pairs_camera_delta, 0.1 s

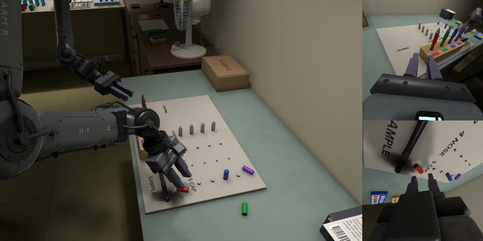R 4 163 728, 48 76 44, 49 -64 59, 30. L -208 -99 1018, 86 50 -10, -40 55 -73, 25. Base. Camera 1409, 0 -80 -60

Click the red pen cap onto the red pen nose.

R: position x=+0 y=+4 z=+1 rotation rx=-9.4 ry=-8.3 rz=-10.9 | L: position x=+0 y=+0 z=+0 | base forward=+0 left=+0 turn_left=+0.0
